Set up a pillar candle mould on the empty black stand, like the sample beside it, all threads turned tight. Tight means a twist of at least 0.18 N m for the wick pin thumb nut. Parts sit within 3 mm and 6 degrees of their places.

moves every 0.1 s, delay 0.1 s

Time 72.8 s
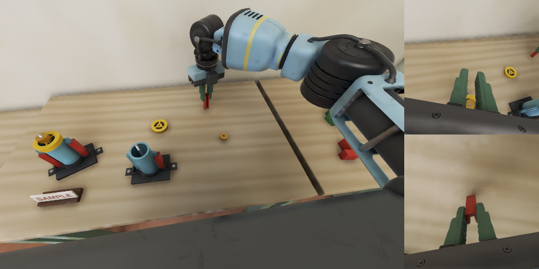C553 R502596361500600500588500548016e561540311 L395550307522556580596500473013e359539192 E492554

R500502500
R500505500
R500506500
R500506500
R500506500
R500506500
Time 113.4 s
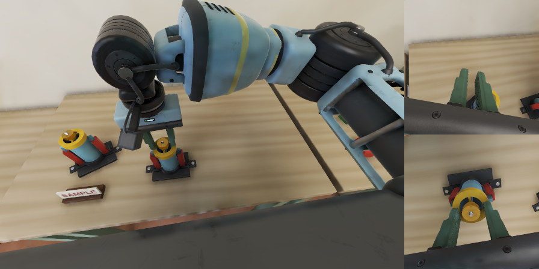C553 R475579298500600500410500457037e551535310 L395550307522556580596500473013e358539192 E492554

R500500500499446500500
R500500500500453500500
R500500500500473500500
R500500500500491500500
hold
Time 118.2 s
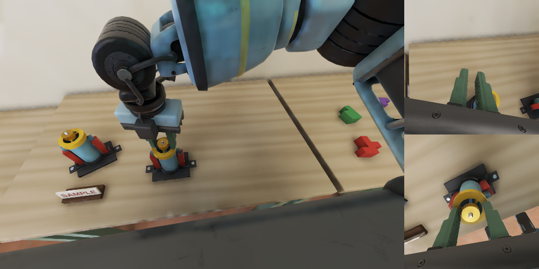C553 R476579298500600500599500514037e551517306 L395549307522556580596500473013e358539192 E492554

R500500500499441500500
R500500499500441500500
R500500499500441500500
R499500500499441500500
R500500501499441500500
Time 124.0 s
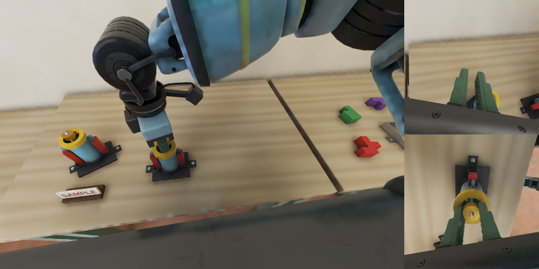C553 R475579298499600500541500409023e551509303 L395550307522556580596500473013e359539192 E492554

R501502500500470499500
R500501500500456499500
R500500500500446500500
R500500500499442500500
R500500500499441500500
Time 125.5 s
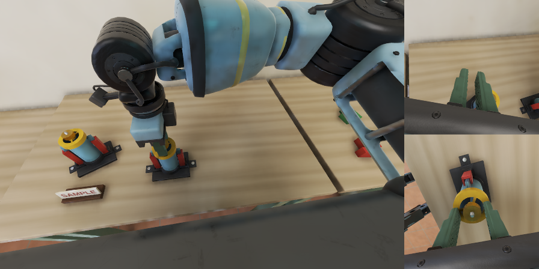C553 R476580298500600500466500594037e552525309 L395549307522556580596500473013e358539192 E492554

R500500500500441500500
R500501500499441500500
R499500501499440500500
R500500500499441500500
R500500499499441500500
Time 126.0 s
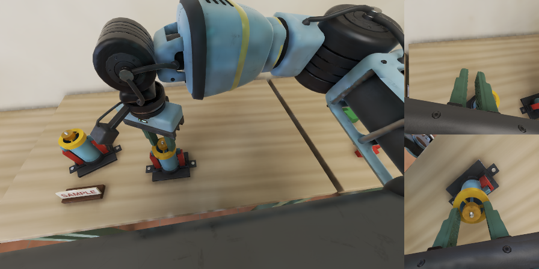C553 R476580298500600500401500511037e551530309 L395550307522556580596500473013e358539192 E492554

R500500500500441500500
R500500500500441500500e499502500
R500500500499442500500
R500500500499445500500
R500501500500453500500
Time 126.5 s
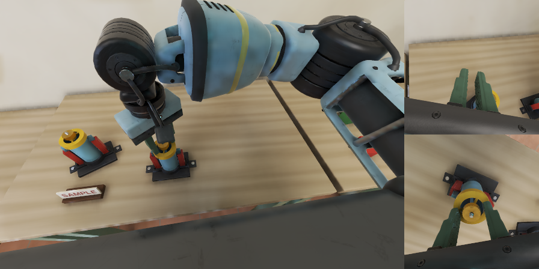C553 R476580298500600499444499417037e551533310 L395550307522556580596500473013e358539192 E492554

R500500500500473500500
R500500500500491500500
hold
R500500500500500500500
R500500500500502500479
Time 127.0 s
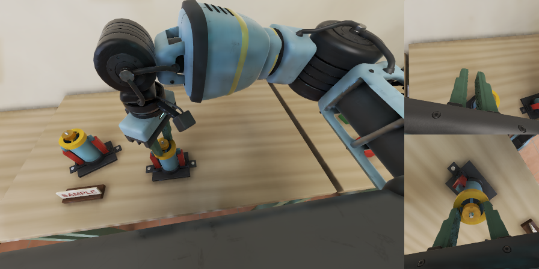C553 R476580298500600500466500406037e551534310 L395550307522556580596500473013e358539192 E492554

R500500500500513500500
R499501500500527500500
R499501500501542500500
R499501500501553500500e499492499
R500502500501557500500
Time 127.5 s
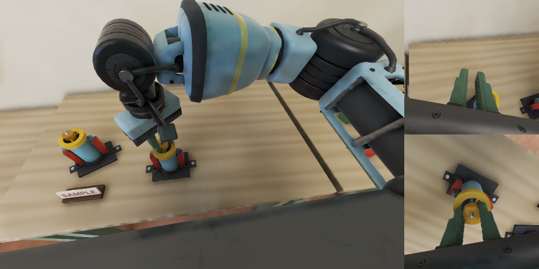C553 R475580298500600500419500441023e551532310 L395550307522556580596500473013e358539192 E492554

R500502500500558500490
R500502500500558500500
R500502500501559500500
R500502500501558500500
R500502500500557499500e500493499
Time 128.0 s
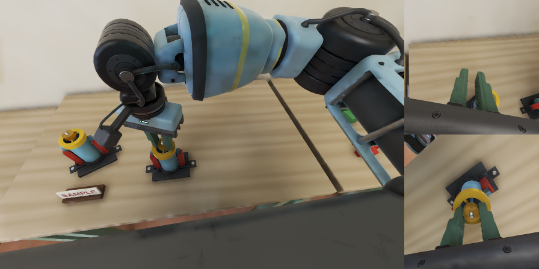C553 R475580298499600500411499545023e551530309 L395550307522556580596500473013e358539192 E492554

R501502500500558499500
R501502500501558499500
R501502500501558499500
R500502500500556499500
R500502500500548499500e499491498
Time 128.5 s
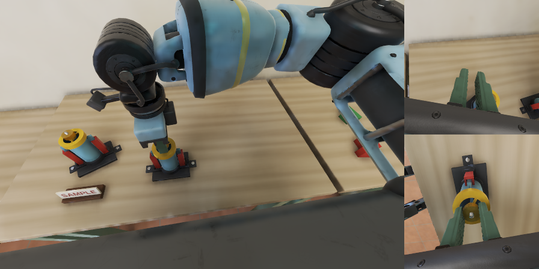C553 R475580298499600500498500600023e552526309 L395550307522556580596500473013e358539192 E492554

R501502500500539499500
R501502500500530500500
R501502500500524499500
R500502500500521499500
R500502500501520499500
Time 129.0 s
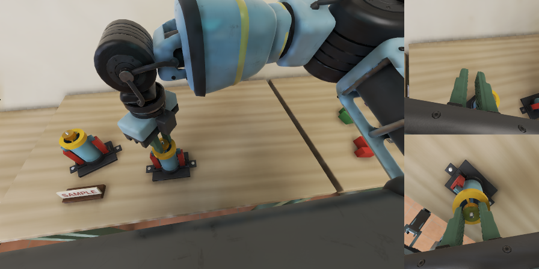C553 R475580298500600500551500586023e552523308 L395550307522556580596500473013e358539192 E492554

R501502499501520500500
R501502500500521500500
R500502500500521499500
R500502500500520499500
R501502500500520500500
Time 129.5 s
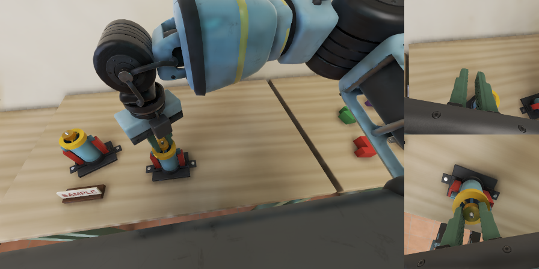C553 R475580298500600500580500560023e551521308 L395550307522556580596500473013e358539192 E492554

R501502500500521500500
R500502500501521499500
R500502500501521499500
R501502500500521499500e498494498
R501502500500520500500
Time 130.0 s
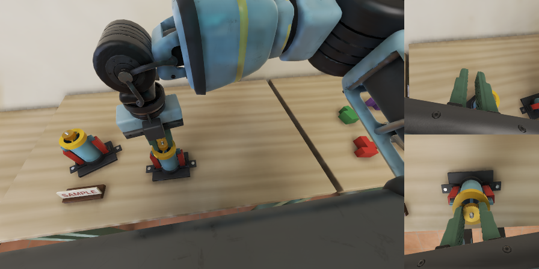C553 R475580298500600500597500524023e551519307 L395550307522556580596500473013e358539192 E492554

R501502500500520499500
R501502500500520499500
R501502499500515499500
R500500500500498500500
hold
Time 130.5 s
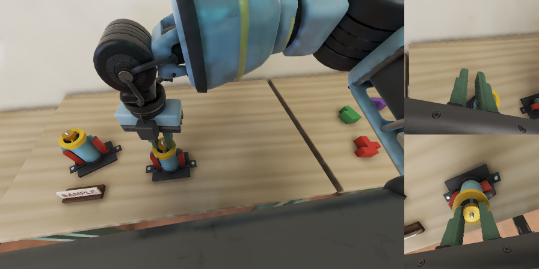C553 R475580298499600500600501501023e552518307 L395550307522556580596500473013e359539192 E492554

hold
hold
hold
R500500500500517500500
R500500500500532500500
R500500500500524500500
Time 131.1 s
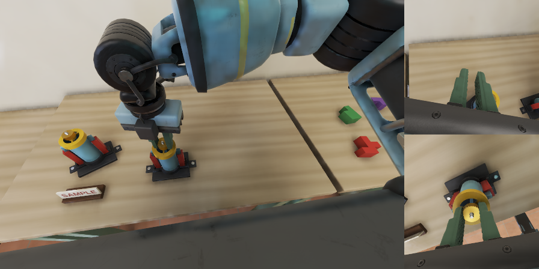C553 R475580298499600500598501480023e551517306 L395550307522556580596500473013e358539192 E492554

hold
hold
hold
R500500500500502500527
hold
hold
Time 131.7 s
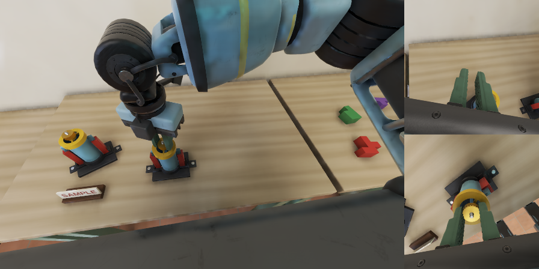C553 R475580298499600500596501473032e552516306 L395550307522556580596500473013e358539192 E492554

hold
hold
hold
R501495500500500501500
R502486501500500503500
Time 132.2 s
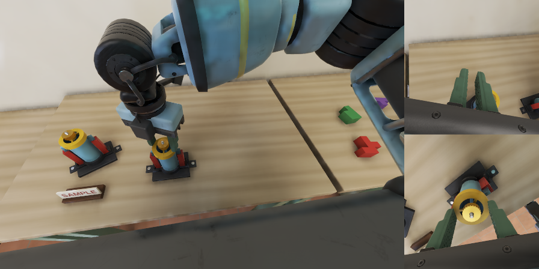C553 R476579298499600500596501472050e552516306 L395550307522556580596500473013e359539192 E492554

R505478502501500510500
R509474502501500520500
R513473503501500527500
R516474504501500529500
R517476504501500528500
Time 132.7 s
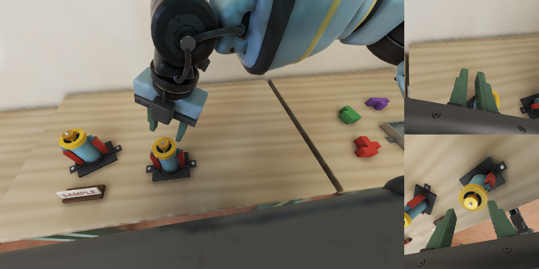C553 R481566300462592501589537472050e578517307 L395550307522556580596500473013e358539192 E492554

R518476504501500528500e567520486
R519478504502500527500e562523482
R519480503502500525500
R517483503502500520500
R515488503501500512500
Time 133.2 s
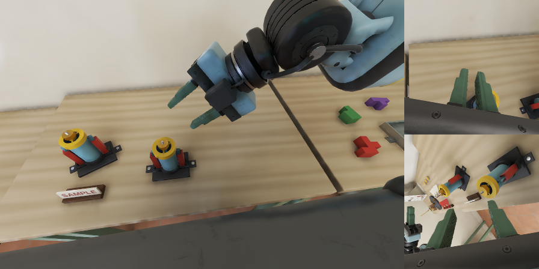C553 R491554302424565504562574474050e609530298 L395550307522556580596500473013e358539192 E492554

R510493502500500505500
R504497501
R501500501500500500500
R500500501
hold
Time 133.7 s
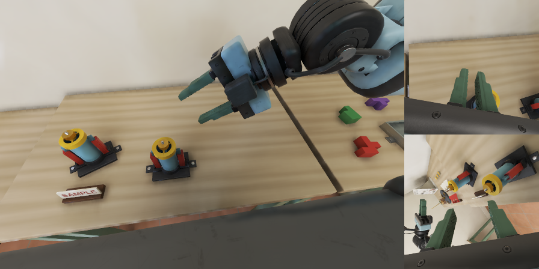C553 R494552303421561504558577475050e613532295 L395550307522556580596500473013e359539192 E492554

hold
hold
hold
hold
hold
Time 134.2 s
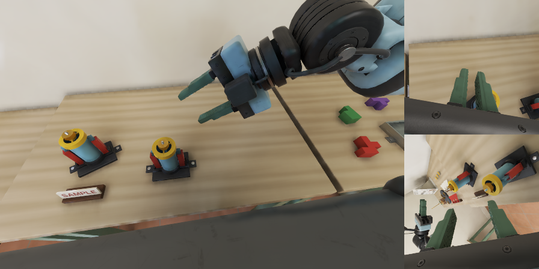C553 R494552303421561504558577475050e613532295 L395550307522556580596500473013e358539192 E492554

hold
hold
hold
hold
hold
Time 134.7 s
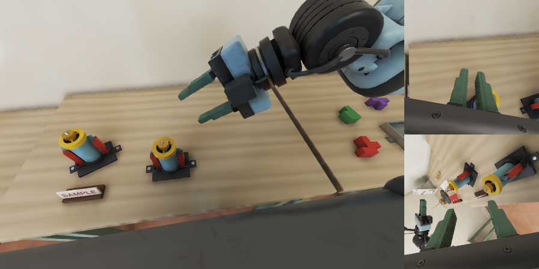C553 R494552303421561504558577475050e613532295 L395550307522556580596500473013e358539192 E492554

done
